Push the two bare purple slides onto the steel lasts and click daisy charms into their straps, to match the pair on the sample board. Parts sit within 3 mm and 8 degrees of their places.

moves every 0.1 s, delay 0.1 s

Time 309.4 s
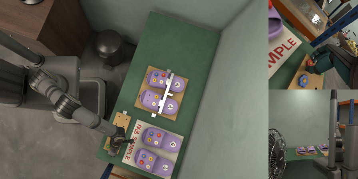C581 R472800208501600500458500409024t512520605i518562605m504552605e431701265

Rt501506498i500497499m500498499
Rt501510497i500495499m500496499
Rt501513497i500493499m501496499
R500499500t501511498
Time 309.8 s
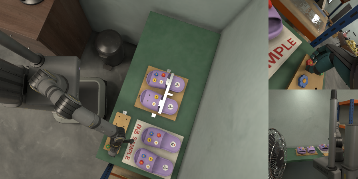C581 R472800208500600500458500409021t513522604i518560605m503552605e431701265

R500491500t500509498m500495499
R500480501m500494498
R503470506499495499500t500509497i500497499m500492497
R508465514499490498500
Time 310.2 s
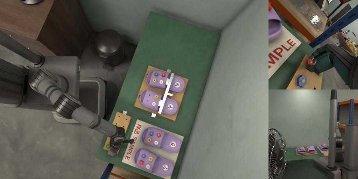C581 R472797208500600500458500409017t513525604i518556604m503553606e430700266

R515461525498481497500
R521460535497475495500
R527465545497470494500e477468526
R530473551497469494500e480474524
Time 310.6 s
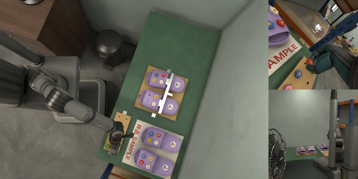C581 R476785215504600498475499403017t513524604i518556604m503552606e424689272

R532482554497468494500e485481522
R533489556497468494500t499509498e490486521
R534494557497468494500e494491518
R534498557497469494500
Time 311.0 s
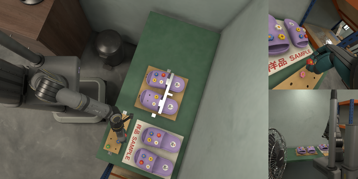C581 R487777233512599497512495401017t513524604i518556604m503552606e419682281

R534500557497469494500
R534501558497469494500
R534503558497468494500
R534504557497469494500
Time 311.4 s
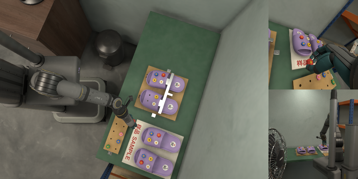C581 R499776253520598498547489412017t513524604i518556604m503552606e419680286

R533505554498470494500
R531505550498472494500
R525505540498477495500
R519503530499483496500
